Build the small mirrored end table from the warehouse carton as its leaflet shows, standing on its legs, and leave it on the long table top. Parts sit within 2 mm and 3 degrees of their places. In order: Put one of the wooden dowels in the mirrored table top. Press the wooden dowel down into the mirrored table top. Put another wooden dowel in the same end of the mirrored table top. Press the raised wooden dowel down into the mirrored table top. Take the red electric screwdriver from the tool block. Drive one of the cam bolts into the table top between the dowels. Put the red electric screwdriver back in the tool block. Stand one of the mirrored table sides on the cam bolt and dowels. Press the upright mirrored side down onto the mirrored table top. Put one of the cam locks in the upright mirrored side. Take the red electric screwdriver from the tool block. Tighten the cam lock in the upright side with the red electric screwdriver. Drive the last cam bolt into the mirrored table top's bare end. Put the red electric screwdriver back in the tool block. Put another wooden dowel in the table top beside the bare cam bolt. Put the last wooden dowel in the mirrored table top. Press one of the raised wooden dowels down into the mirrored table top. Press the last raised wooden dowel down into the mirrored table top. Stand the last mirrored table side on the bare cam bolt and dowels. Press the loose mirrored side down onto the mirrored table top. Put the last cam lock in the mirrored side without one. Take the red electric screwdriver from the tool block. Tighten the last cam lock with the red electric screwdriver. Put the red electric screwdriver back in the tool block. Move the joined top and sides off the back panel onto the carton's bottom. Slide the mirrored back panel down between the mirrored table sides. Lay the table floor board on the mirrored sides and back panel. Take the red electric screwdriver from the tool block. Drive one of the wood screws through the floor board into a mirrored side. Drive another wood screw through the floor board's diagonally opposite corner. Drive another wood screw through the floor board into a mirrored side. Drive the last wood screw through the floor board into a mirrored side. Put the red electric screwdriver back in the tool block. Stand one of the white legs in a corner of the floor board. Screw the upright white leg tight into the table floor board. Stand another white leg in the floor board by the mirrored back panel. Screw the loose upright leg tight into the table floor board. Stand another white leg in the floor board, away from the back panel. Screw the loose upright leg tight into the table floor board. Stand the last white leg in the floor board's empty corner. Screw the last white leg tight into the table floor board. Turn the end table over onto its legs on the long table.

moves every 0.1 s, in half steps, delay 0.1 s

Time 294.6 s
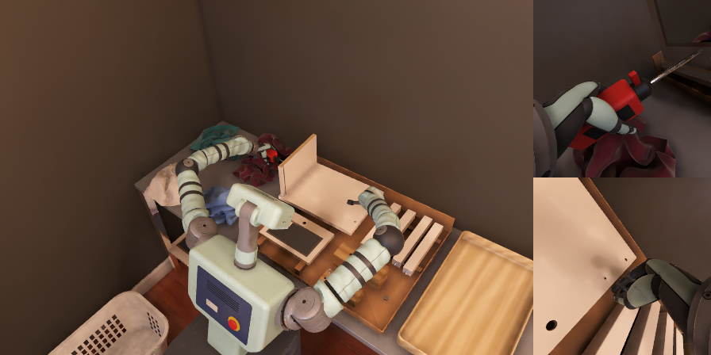C543 R575823532500600500548500587000t510534603i519542605m504541605e564752441 L472816616532595496437518424017t509483607i518449600m504459598e394765547

R502446470i499498499 L471402514
R499446448 L468396515
R497446429 L471394510
R497448411t499503500e513458424 L473390500e509466495
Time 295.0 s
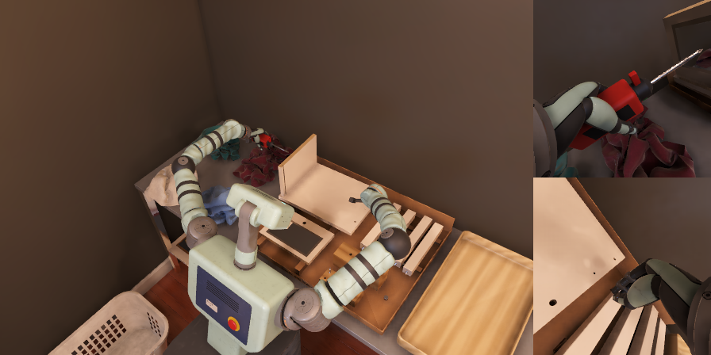C543 R575812524500600501548499587000t510534603i518541604m504541605e566746433 L466795620532595496437518424017t509483607i518449600m504459598e392760545

R495448402i500498500 L479390488e507460490
R493448398499498502500 L486392473
R494450399497492501500 L497402456
R494448399497488501500i499498499 L510412440
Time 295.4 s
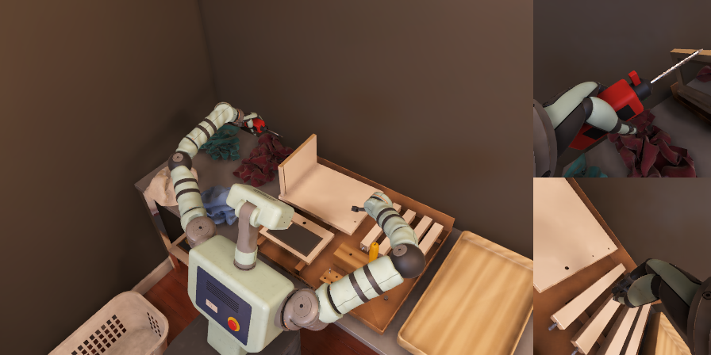C543 R574801503500600501547499588000t510534604i518541605m504542605e569737412 L462773616532595496438518424017t509483607i518449600m504459598e391752543

R494448399497482501500 L519426425504504500500
R494448399497478501500 L528442411509508500500
R494448399497476501500 L537458402516514499500
R493448401499474502500 L543472396523522498500
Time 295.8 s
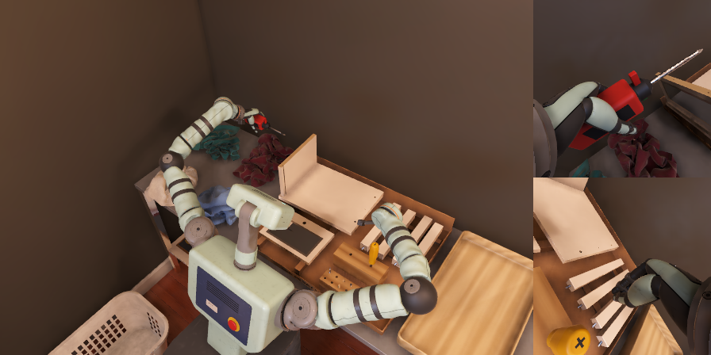C543 R573790481501600501534499594000t510534604i518541605m504542605e570738388 L467759600532595500435522428017t510483607i518449600m504459598e385748538

R493450401499474502500 L545484395530528497500
R493450401497474501500 L547492396535534497500
R493448401497472501500 L547500396538536496500
R495448402497472501500 L549508397538534496500
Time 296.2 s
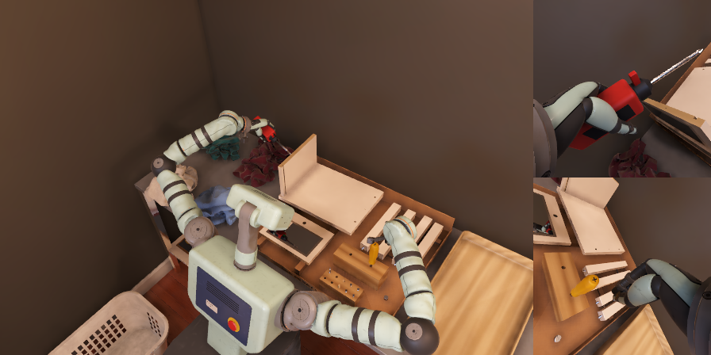C543 R572779460501600501515499599000t510534604i517541605m504542605e567747366 L477756578535592517422539451017t510483607i518449600m504459598e378748535

R494448403497474501500 L550510395535534497500
R494450408497476501500 L550514395533534496500
R494458421497480501500 L549516397533534496500e513494506
R496470445497486501500 L548518399533532496500e522492511
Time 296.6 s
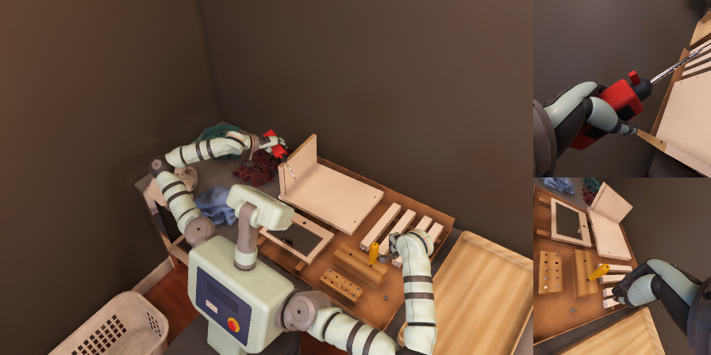C543 R571769440501600501497499600000t510534604i517541605m504542605e561757353 L488759557543584532415550483017t510483607i518449600m504459598e377749534

R498482468497490501500 L548520399535532497500e532494516
R498492486 L548522399533532496500e541496520
L547524401533532496500
R498496499 L547524401533532496500
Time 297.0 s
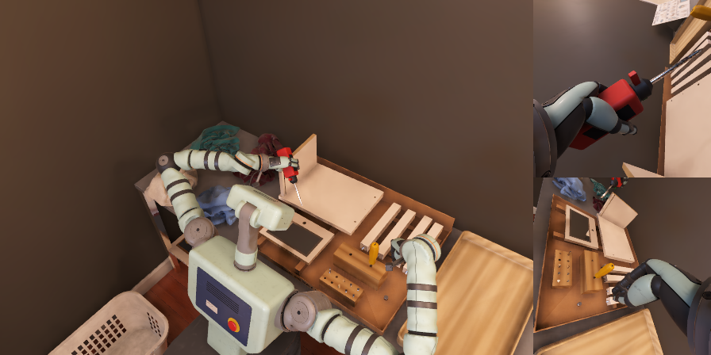C543 R570766434500600500491500600000t510534604i517541605m504542605e560760350 L499764536554573542416552516017t510483607i518449600m504459598e383747537

L544522401533532496500
L544522401534532499500
L544524401535532497500
L544524401535532497500
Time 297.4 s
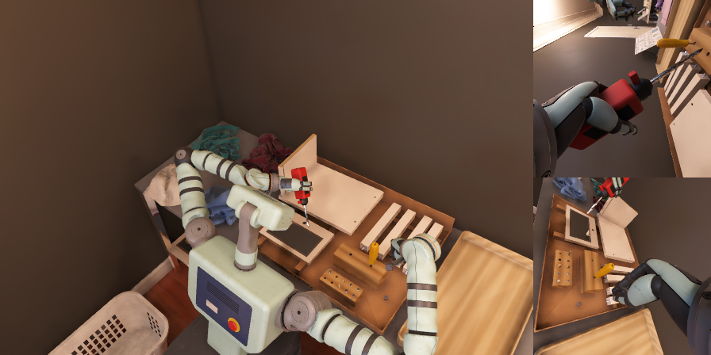C543 R570766434500600500491500600000t510534604i517541605m504542605e560760351 L511769515565561546424544548017t510483607i518449600m504459598e398747543

L544524403535534497500e603506509
L545522404536534495500e601502503
L544520403538534496500e605500492
L542520402539536497500e600496483
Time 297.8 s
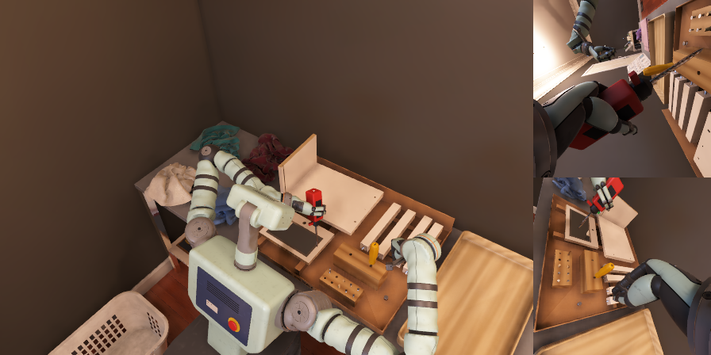C543 R571766434500600500491500600000t510534604i517541605m504542605e560760350 L522774494578546543441529575017t510483607i518449600m504459598e421748545

L539520408538536496500e592494476
L536518418535532497500
L528522436530526499500
L514528458519518498500
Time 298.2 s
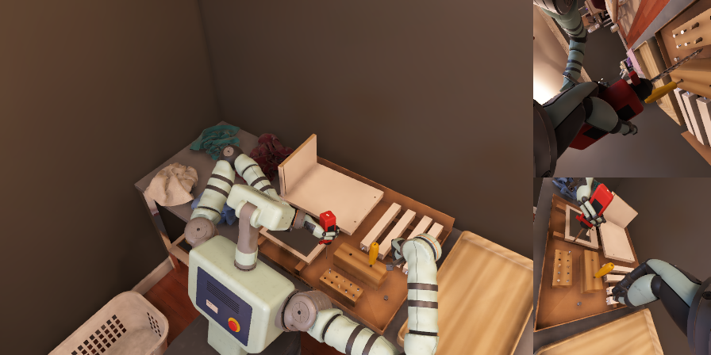C543 R571766434500600500491500600000t510534604i517541605m504542605e560760350 L532779473589532533463504593017t510483607i518449600m504459598e445746539

L505526480509510500500
L498520495
L496510500
hold
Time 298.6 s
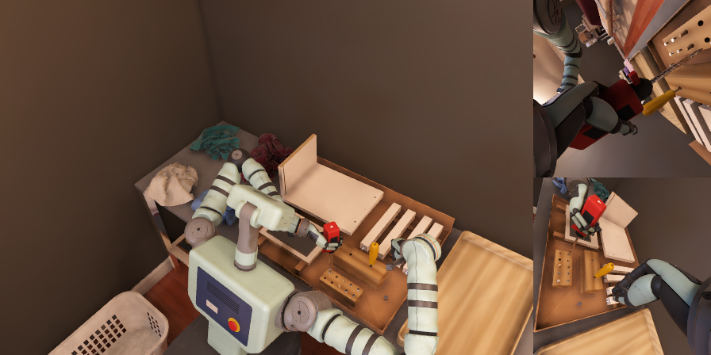C543 R571766434500600500491500600000t510534604i517541605m504542605e560760350 L533784471590531531467500595017t510483607i518449600m504459598e448749538

hold
hold
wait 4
R495496502 L495498502
hold
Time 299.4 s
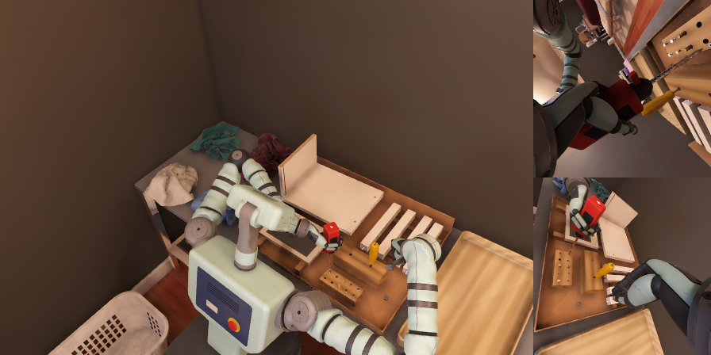C543 R571766434500600500491500600000t510534604i517541605m504542605e560760350 L533784471590531531467500595017t510483607i518449600m504459598e448750539

hold
L496496500
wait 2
L498498499
L500502500
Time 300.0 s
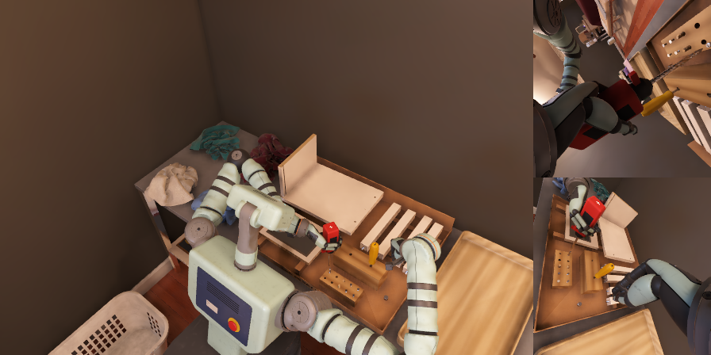C543 R570766434500600500491500600000t510534604i517541605m504542605e560759351 L533785471590531531468500595017t510483607i518449600m504459598e448750539

L501506498
L499504497
L498502499
R496494500 L496500498
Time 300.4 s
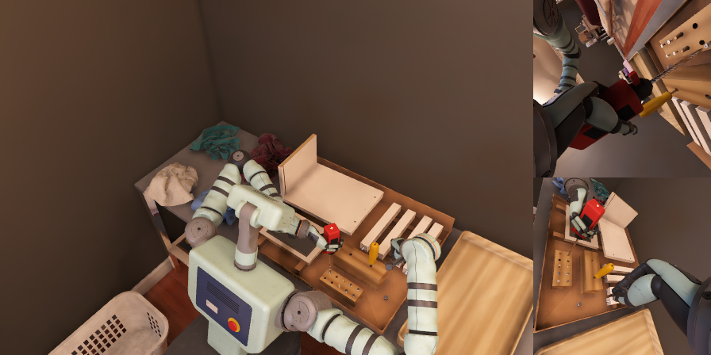C543 R570766434500600500491500600000t510534604i517541605m504542605e560759351 L534786471590531531467500595017t510483607i518449600m504459598e449751539

L496502498
L496504498
L496502500
L496502500
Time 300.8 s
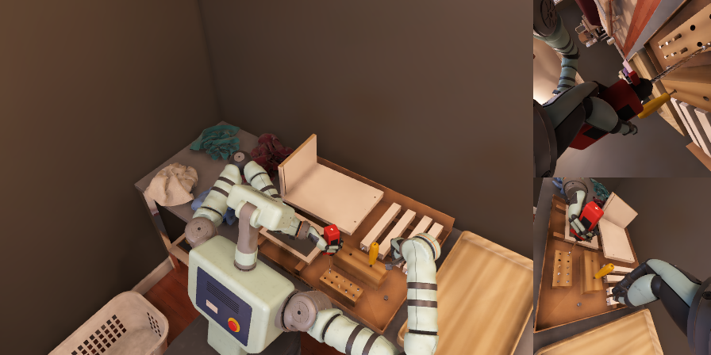C543 R570766434500600500491500600000t510534604i517541605m504542605e560759351 L534788471590531531467500595017t510483607i518449600m504459598e449753539

hold
hold
hold
hold
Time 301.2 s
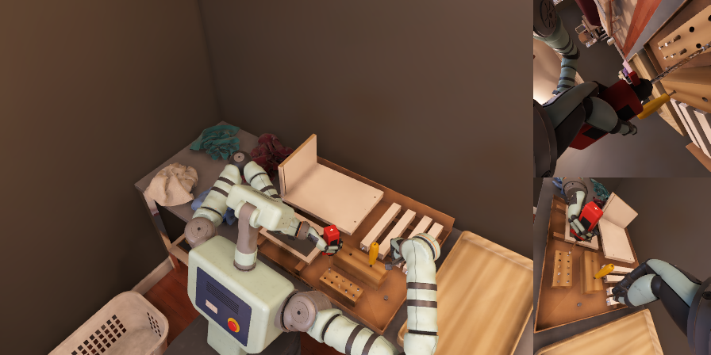C543 R570766434500600500491500600000t510534604i517541605m504542605e560759351 L533788471590531531468500595017t509483607i518449600m504459598e449753539

hold
hold
hold
L498492499
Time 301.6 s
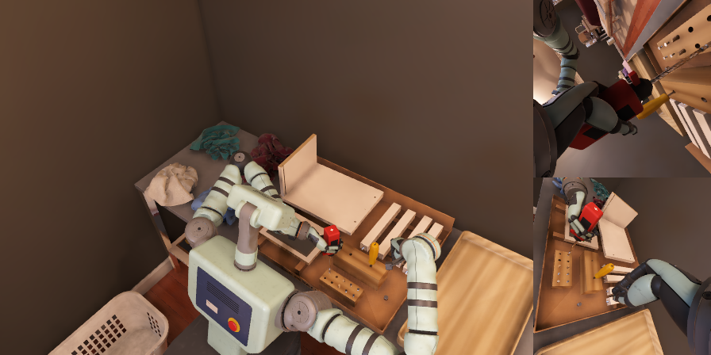C543 R570766434500600500491500600000t510534604i517541605m504542605e560759351 L533788471590531531467500595017t510483607i518449600m504459598e449753539

L498488499
L498480499
L496476498
L496478500
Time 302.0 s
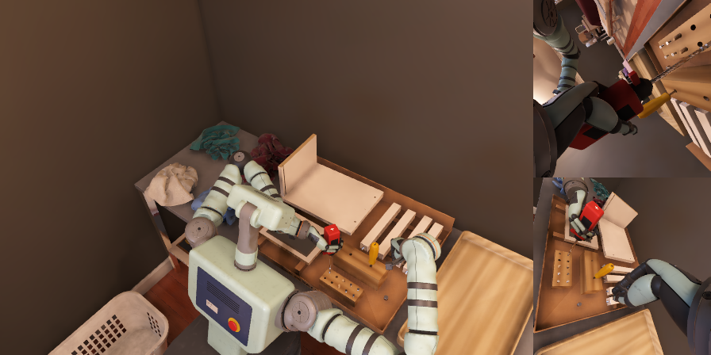C543 R570766434500600500491500600000t510534604i517541605m504542605e560759351 L534786471590531531467500595017t510483607i518449600m504459598e449751539

L496484500
hold
L496494498
hold
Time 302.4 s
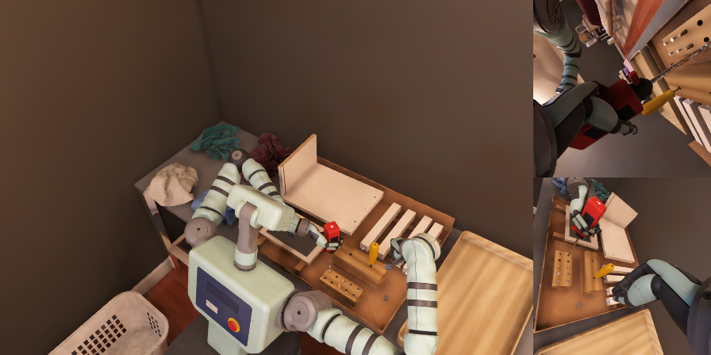C543 R570766434500600500491500600000t510534604i517541605m504542605e560759351 L534784471590531531467500595017t510483607i518449600m504459598e448750539

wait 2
L497490501
L500480504
L507468517500496500500e486472497
L515458532500492500500e478464496
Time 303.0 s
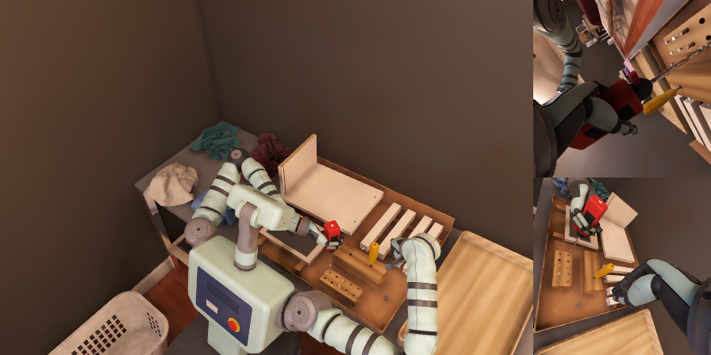C543 R570766434500600500491500600000t510534604i517541605m504542605e560759351 L534782472590531531468500595017t510483607i518449600m504459598e447748538

L527454554500488500500e473464496
L537454570500484500500
L541458579500484500500
L544462582500482500500
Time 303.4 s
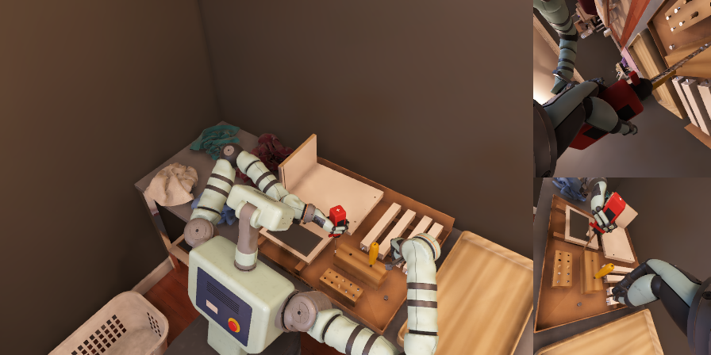C543 R570766434500600500491500600000t510534604i517541605m504542605e560760351 L540774483587531538460500591017t510483607i518449600m504459598e442741537

L546470583501480498500
L545476585501480498500
L546482588500482500500
L547486586500482500500e521498490
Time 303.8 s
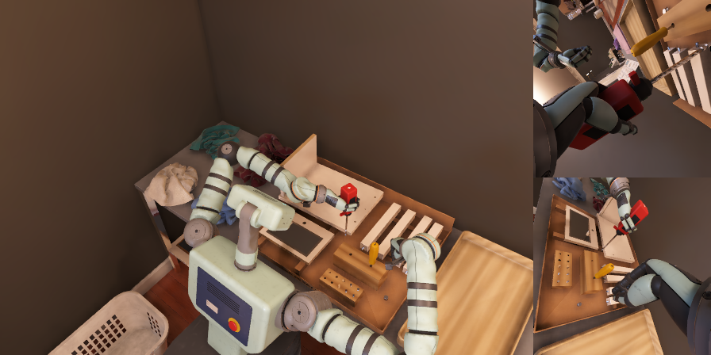C543 R570766434500600500491500600000t510534604i517541605m504542605e560760351 L551768502581530550447500585017t510483607i518449600m504459598e441738536

L547492586500480500500e525502490
L547496586501480498500e532508489
L547502586501480498500e537514489
L546510583500480500500e542518487
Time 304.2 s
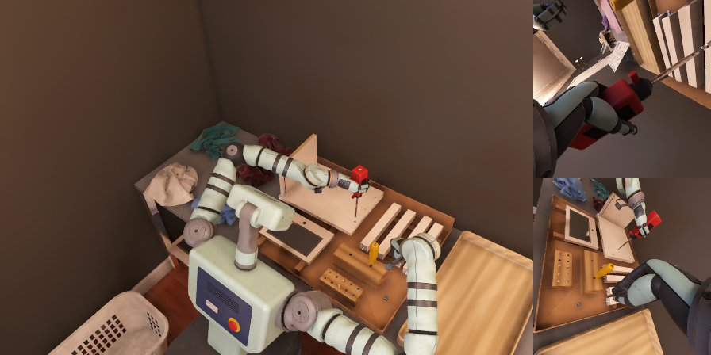C543 R570766434500600500491500600000t510534604i517541605m504542605e560760351 L562766522573530561436500577017t510483607i518449600m504459598e446738534

L540520576500484500500e542530492
L533526563501486498500e540536495
L520532541501490498500e530536499
L508528520500494500500
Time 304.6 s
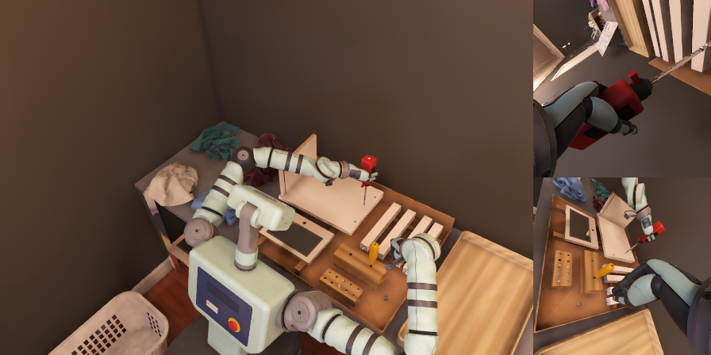C543 R570766434500600500491500600000t510534604i517541605m504542605e560760351 L572771540565530570427501568017t510483607i518449600m504459598e454743532

L502524505
L498512499
hold
hold
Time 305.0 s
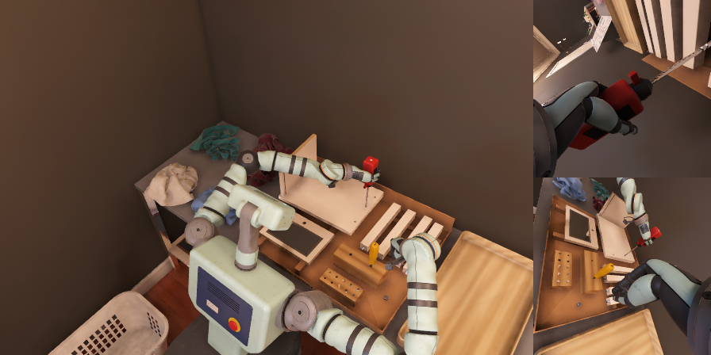C543 R570766434500600500491500600000t510534604i517541605m504542605e560760351 L573776543563529572425501566017t510483607i518449600m504459598e456748533

hold
hold
hold
L496500500
L494502499
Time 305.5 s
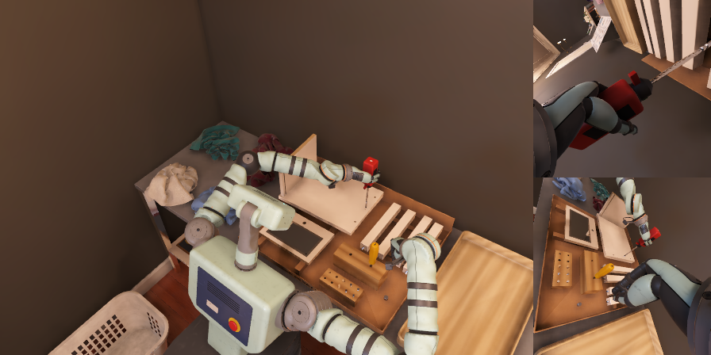C543 R570766434500600500491500600000t510534604i517541605m504542605e560760351 L573777543563529572425501566017t510483607i518449600m504459598e456748533

L494502499
L494500499
L496498500
hold
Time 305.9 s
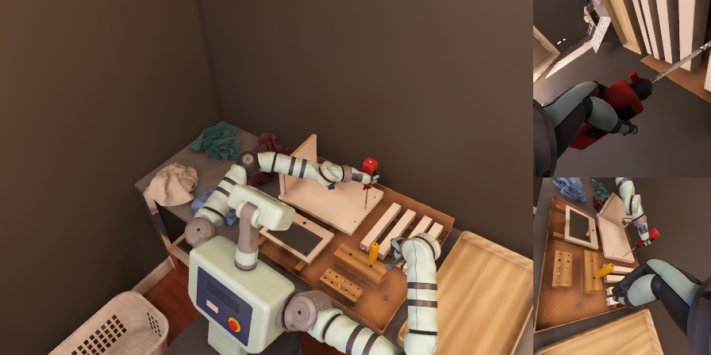C543 R570766434500600500491500600000t510534604i517541605m504542605e560760351 L573778543563529572425501566017t510483607i518449600m504459598e456749534

hold
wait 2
L495498497
L494500499
L496502500
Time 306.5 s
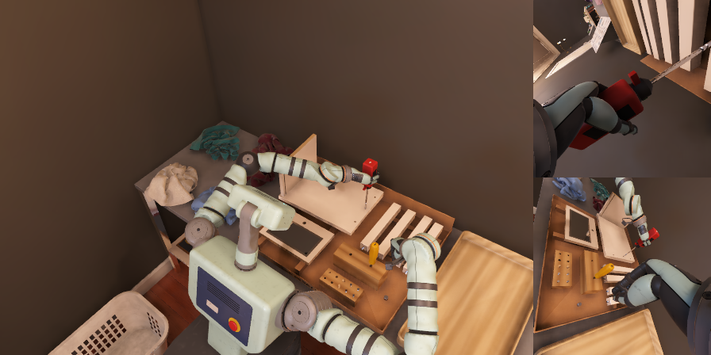C543 R570766434500600500491500600000t510534604i517541605m504542605e560760351 L573779543563529572425501566017t510483607i518449600m504459598e456750534

L496502500
L496500498
L496498498
L496498500
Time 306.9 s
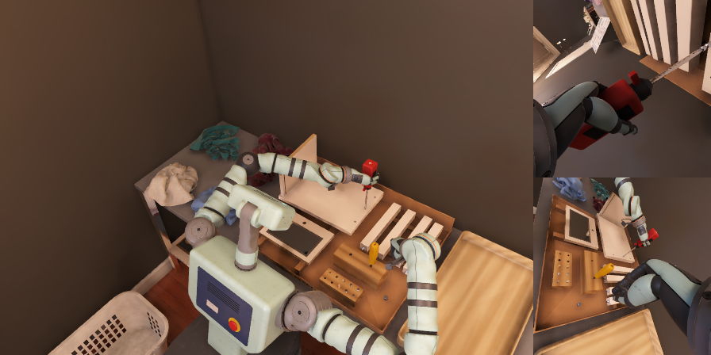C543 R570766434500600500491500600000t510534604i517541605m504542605e560760351 L573780543563529572425501566017t510483607i518449600m504459598e456751535

hold
L497500501
hold
hold
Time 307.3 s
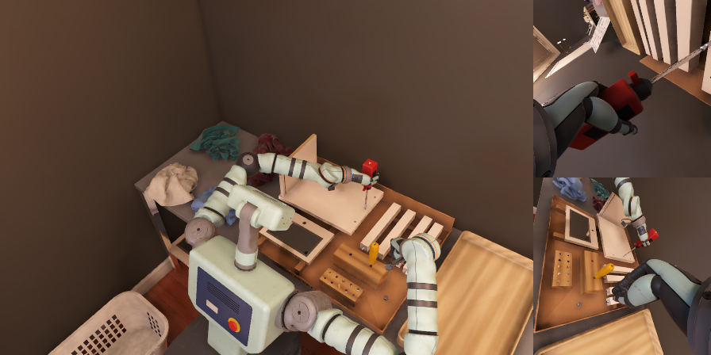C543 R570766434500600500491500600000t510534604i517541605m504542605e560760351 L573780543563530572425501566017t510483607i518449600m504459598e456751534

L498502499
hold
L498502499
hold
